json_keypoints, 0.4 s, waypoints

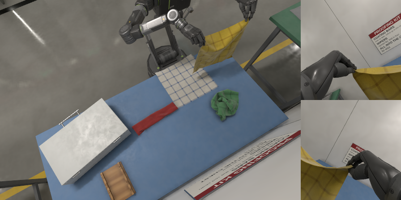R 569 -147 1221, 63 24 -74, 75 6 66, 0, tips 17 50 120, 26 57 126, 6 46 121, -10 43 56, -22 42 51. L 569 166 1251, 70 -6 -71, -71 -1 -70, 0, tips 16 -44 125, 26 -47 125, 6 -46 125, -10 -43 56, -22 -42 51. Base. Camera 1044 -672 2019, -36 13 -92, 47 88 -6
{"right": {"points": [494.0, -175.5, 1309.6, 561.6, -147.3, 1214.1, 576.6, -146.0, 1227.2], "thumb": [16.7, 50.2, 119.9], "index": [25.7, 56.7, 126.0], "middle": [5.6, 45.8, 121.0], "ring": [-9.8, 42.8, 55.6], "little": [-21.7, 41.6, 50.6]}, "left": {"points": [484.8, 174.3, 1336.1, 562.1, 166.3, 1244.1, 576.3, 166.6, 1258.2], "thumb": [16.3, -44.0, 125.3], "index": [26.3, -47.1, 124.7], "middle": [5.8, -46.4, 125.1], "ring": [-10.2, -42.7, 55.7], "little": [-22.1, -42.1, 50.6]}, "base": [0.0, 0.0, 0.000]}

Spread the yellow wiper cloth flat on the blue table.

{"right": {"points": [487.9, -176.0, 1326.8, 563.2, -156.0, 1235.0, 577.2, -154.3, 1249.1], "thumb": [17.8, 64.5, 112.3], "index": [20.7, 42.2, 119.4], "middle": [5.6, 42.4, 119.3], "ring": [-9.9, 43.0, 55.3], "little": [-21.2, 41.2, 51.1]}, "left": {"points": [486.2, 190.1, 1326.4, 561.7, 169.9, 1234.8, 575.8, 168.4, 1248.9], "thumb": [19.0, -75.7, 110.2], "index": [18.5, -34.0, 118.6], "middle": [4.3, -32.8, 116.5], "ring": [-10.3, -43.0, 55.5], "little": [-21.4, -41.3, 51.2]}, "base": [0.0, -0.2, 0.000]}
